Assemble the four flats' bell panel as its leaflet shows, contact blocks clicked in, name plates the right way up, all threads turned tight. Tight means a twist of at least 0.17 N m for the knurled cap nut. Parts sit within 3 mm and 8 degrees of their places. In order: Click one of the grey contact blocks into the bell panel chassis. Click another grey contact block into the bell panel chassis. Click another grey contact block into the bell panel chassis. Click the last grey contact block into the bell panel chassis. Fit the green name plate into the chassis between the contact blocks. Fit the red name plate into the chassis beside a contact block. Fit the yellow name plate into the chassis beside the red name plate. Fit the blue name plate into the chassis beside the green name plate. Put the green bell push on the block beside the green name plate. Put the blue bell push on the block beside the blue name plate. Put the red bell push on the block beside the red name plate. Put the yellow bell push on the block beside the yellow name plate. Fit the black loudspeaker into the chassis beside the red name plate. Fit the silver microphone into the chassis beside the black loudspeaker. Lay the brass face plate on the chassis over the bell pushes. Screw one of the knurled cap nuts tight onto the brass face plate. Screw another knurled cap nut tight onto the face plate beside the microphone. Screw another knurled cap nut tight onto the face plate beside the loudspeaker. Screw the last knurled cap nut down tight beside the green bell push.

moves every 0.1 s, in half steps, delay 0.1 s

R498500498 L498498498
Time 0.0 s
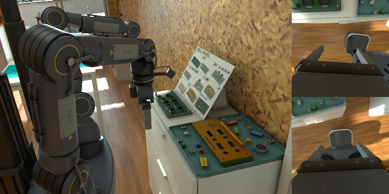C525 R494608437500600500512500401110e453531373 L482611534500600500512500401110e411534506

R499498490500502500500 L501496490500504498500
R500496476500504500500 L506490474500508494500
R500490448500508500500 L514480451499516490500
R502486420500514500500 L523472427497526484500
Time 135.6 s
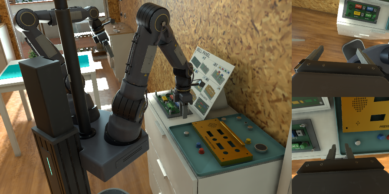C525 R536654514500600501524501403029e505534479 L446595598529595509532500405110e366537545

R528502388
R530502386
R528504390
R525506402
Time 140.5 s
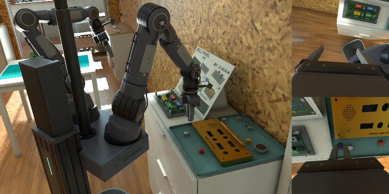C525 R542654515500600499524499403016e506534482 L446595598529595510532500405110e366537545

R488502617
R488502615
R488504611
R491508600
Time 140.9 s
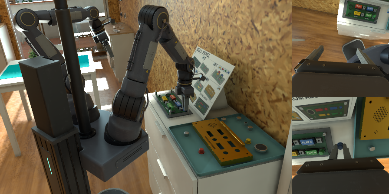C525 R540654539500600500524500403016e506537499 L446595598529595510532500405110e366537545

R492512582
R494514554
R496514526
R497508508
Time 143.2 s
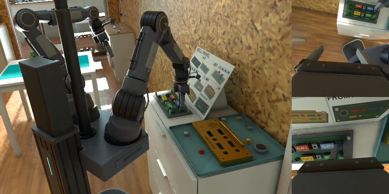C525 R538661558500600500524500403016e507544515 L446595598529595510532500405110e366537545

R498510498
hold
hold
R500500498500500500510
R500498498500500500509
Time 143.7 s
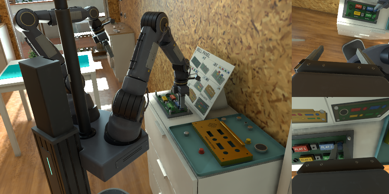C525 R538662557500600500524500403016e507545515 L446595598529595510532500405110e366537545

hold
hold
hold
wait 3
R498484498
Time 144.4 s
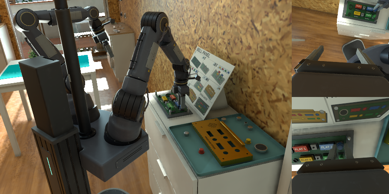C525 R538662557500600500524500403025e507545515 L446595598529595510532500405110e366537545

R499468488500500500505
R503462454
R508470416
R512478393
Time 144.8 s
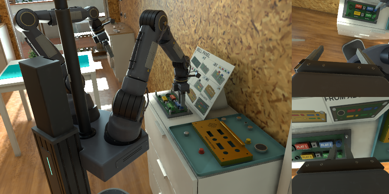C525 R538657554500600500524500403025e506542511 L446595598529595509532500405110e366537545

R510486386
R510492386
R510496382
R510498384
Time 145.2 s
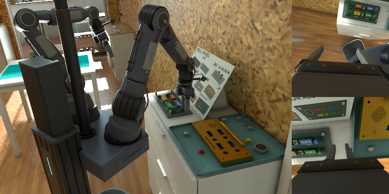C525 R541654532500600501524500403030e506536493 L446595598529595509532500405110e366537545

R510498382
R510498384
R510500382
R510500382
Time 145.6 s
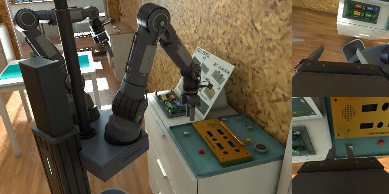C525 R543654508500600501524501403030e505534477 L446595598529595509532500405110e366537545

R510500386
R510502388498498500500
R510504388
R509506400
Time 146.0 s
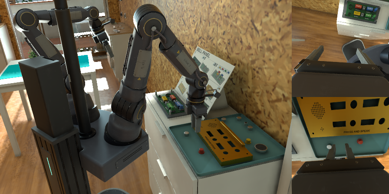C525 R545654485500600501524501403030e502534463 L446595597529595509532500405110e366537545

R508508418
R506510448
R504510472
R503506488
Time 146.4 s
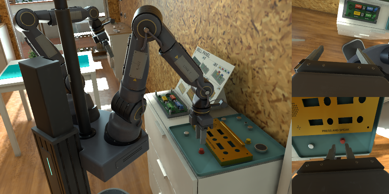C525 R547656468500600500525500403030e501534461 L446595597529595510532500405110e366537545

hold
hold
hold
hold
hold
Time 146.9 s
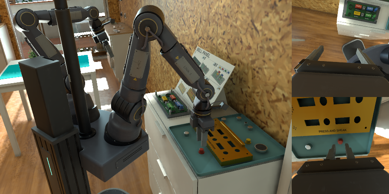C525 R547657467500600500525500403030e502534462 L446595597529595510532500405110e366537545

R498500504
hold
hold
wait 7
R500512500
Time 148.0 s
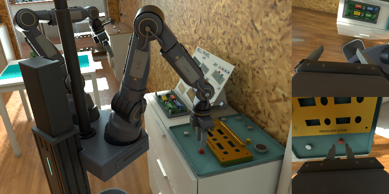C525 R547657467500600500525500403030e502534462 L446595597529595510532500405110e366537545

R500524498
R500536496
R500540496
R500536498
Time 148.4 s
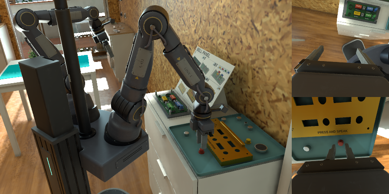C525 R547661467500600500524500403030e507535467 L446595597529595510532500405110e366537545

R498524498
hold
R498502500
hold
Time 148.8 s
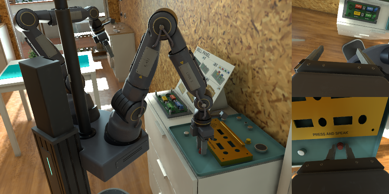C525 R547667467500600500524500403030e513538471 L446595598529595510532500405110e366537545

R500500500500500500470
hold
hold
R498498500
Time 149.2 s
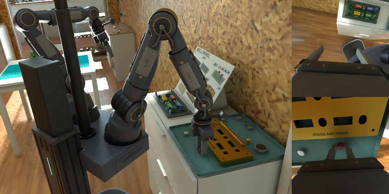C525 R547667467500600500525500403022e514538471 L446595598529595510532500405110e366537545

hold
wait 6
R500498498
hold
hold
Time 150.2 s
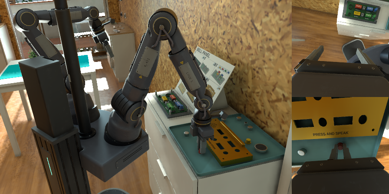C525 R547667467500600500525500403016e513538471 L446595598529595510532500405110e366537545

R498500500
R498498500
R498484502
R497466508
R493452538
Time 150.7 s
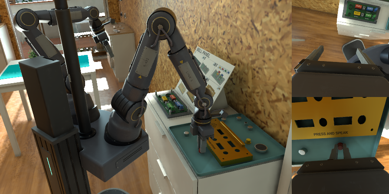C525 R547665467500600500525500403016e512537471 L446595598529595510532500405110e366537545

R489448571
R485458599
R484472609
R484484613e503496542
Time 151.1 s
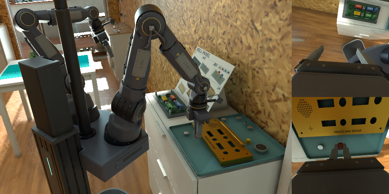C525 R545656482500600499525499403016e502534465 L446595597529595510532500405110e366537545

R486490617502502500500
R484494615
R484498615
R484498615
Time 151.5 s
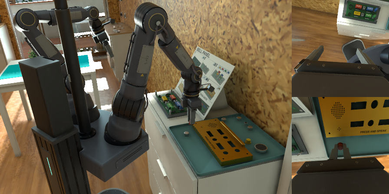C525 R542654506500600499524499403016e503533476 L446595598529595510532500405110e366537545

R484500615
R484500615
R486500617
R486500617
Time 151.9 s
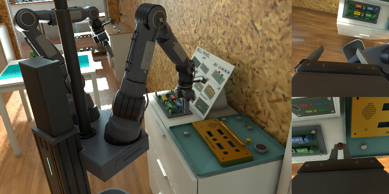C525 R539654530500600499524499403016e503535492 L446595598529595510532500405110e366537545

R484500613
R484500617
R484500613
R486502613
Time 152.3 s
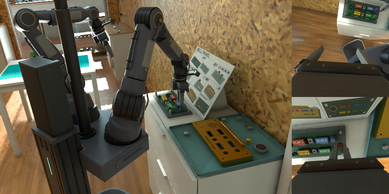C525 R536654554500600500524499403016e502539509 L446595598529595510532500405110e366537545

R486506607
R485508597
R488512581
R492514550e493526540
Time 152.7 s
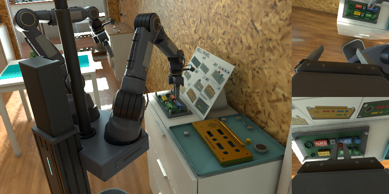C525 R533655575500600499524499403016e500547523 L446595598529595510532500405110e366537545

R498516526e496520526
R499508508e499508510
R500502500e500504502
hold
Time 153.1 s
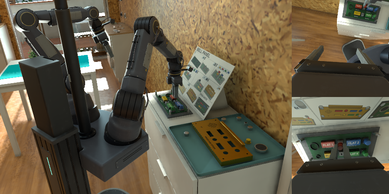C525 R532658581500600500524500403016e499551529 L446595598529595510532500405110e366537545

hold
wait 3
R500498496
hold
hold
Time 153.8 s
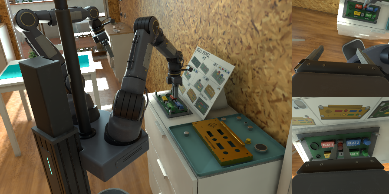C525 R532658581500600500524500403016e499551529 L446595598529595510532500405110e366537545

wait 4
R500506498
R500514498
R500516498
R500512500
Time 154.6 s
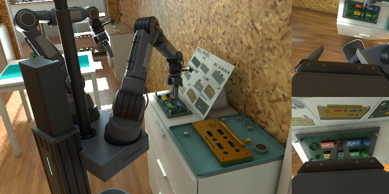C525 R533659580500600500524500403016e499551529 L446595598529595510532500405110e366537545

R500510500
R500508498
hold
R500502498
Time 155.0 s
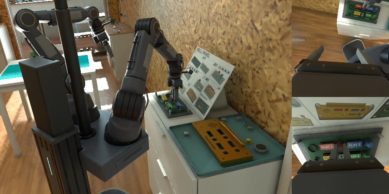C525 R533662581500600500524500403016e500553531 L446595598529595510532500405110e366537545

R500500498
hold
R500498498500500500510
R500498498500500500509
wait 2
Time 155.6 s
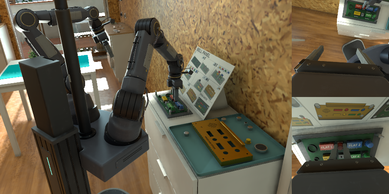C525 R533662581500600500524500403016e500553531 L446595598529595510532500405110e366537545

hold
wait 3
R500484496
R503468490500500500505
R513460461
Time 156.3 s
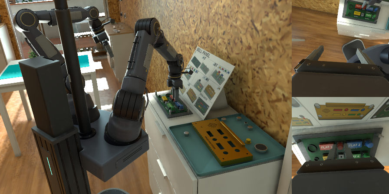C525 R533661580500600500524500403025e500552530 L446595598529595509532500405110e366537545

R527464428
R537474402
R540486395
R542494393
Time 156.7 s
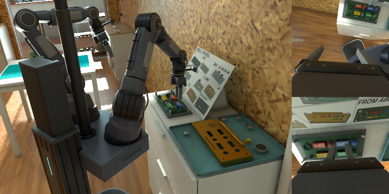C525 R537654569500600500524500403030e501545520 L446595598529595509532500405110e366537545

R542496397
R544498395
R548498395
R553500398
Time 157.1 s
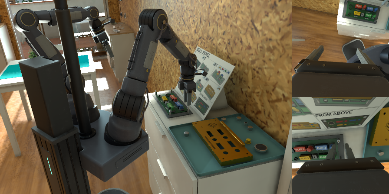C525 R546654547500600500524500403030e506541507 L446595598529595509532500405110e366537545

R557500400
R559500402
R561498406
R567498407
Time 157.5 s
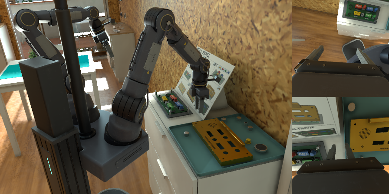C525 R558654527500600500524500403030e512539496 L446595598529595509532500405110e366537545

R569498409
R570498413
R574498415
R574500417
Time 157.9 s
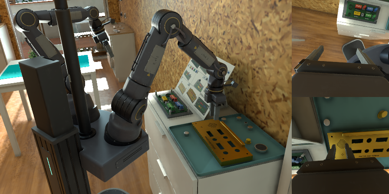C525 R572654509500600500524500403030e518541489 L446595598529595510532500405110e366537545

R574502415e543524489
R574502417e545528491
R574502419
R563504428
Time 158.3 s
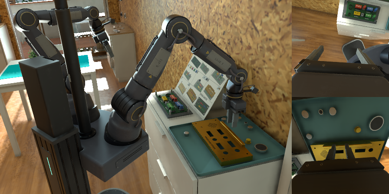C525 R587654492500600500524500403030e527546487 L446595598529595510532500405110e366537545

R550508443
R531510464
R518510479
R505506492
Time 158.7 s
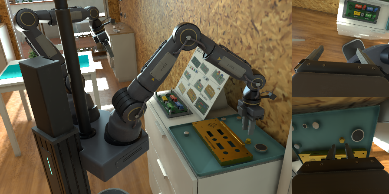C525 R598656480500600500524500403030e535552484 L446595597529595510532500405110e366537545

hold
hold
hold
hold
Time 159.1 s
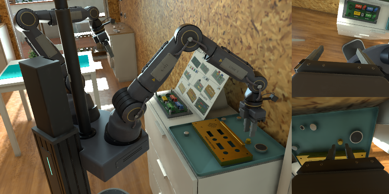C525 R599657479500600500524500403030e536553484 L446595598529595510532500405110e366537545

hold
R498496500
R498496502
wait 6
R496510498
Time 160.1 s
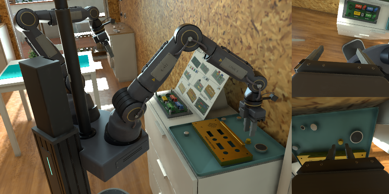C525 R599657479500600500524500403030e535553484 L446595598529595510532500405110e366537545

R496522498
R496536498
R498538498
R498534498
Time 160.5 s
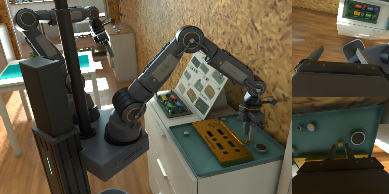C525 R599662479500600500524500403030e537555484 L446595598529595510532500405110e366537545

R498522498
hold
R496502500
hold
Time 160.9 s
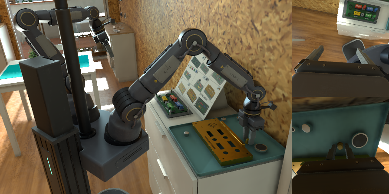C525 R599666479500600500524500403030e539557485 L446595598529595510532500405110e366537545

R498498500500498500470
hold
hold
hold
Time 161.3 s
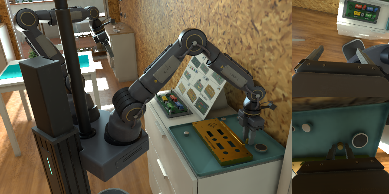C525 R599667479500600500525500403030e539557485 L446595598529595510532500405110e366537545

hold
hold
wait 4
R498482500
R494462504
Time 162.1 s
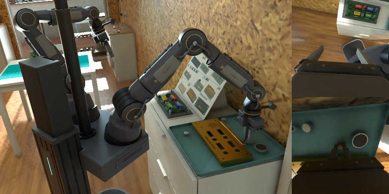C525 R599667479500600500525500403016e539557485 L446595598529595510532500405110e366537545

R476442524
R455436547
R435452568
R422474581
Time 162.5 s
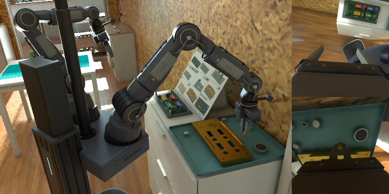C525 R595657483500600500525500403016e532550485 L446595597529595510532500405110e366537545

R418492586
R418496586
R420498586
R422498587e460482527
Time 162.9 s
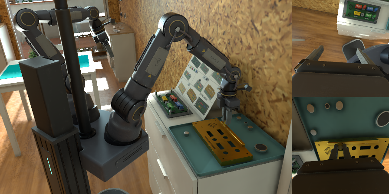C525 R579654501500600500525500403016e522543488 L446595598529595510532500405110e366537545

R421498589e462484531
R419498588e464488531
R422498587e466490532
R421500591
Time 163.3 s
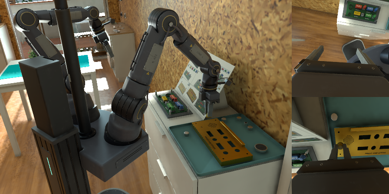C525 R563654519500600500525499403016e514539494 L446595598529595510532500405110e366537545

R423498593502502500500
R425500593
R427498593
R429498595
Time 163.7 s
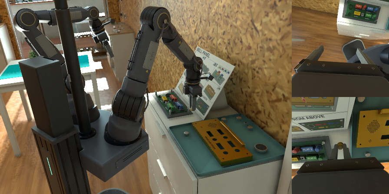C525 R547654537500600500524500403016e507538502 L446595598529595510532500405110e366537545

R433498593
R431500597
R433500597
R435500594
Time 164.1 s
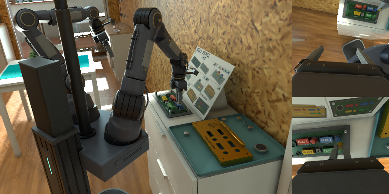C525 R533654557500600500524500403016e500540513 L446595598529595510532500405110e366537545

R444506580
R453512567
R471518542
R487518519
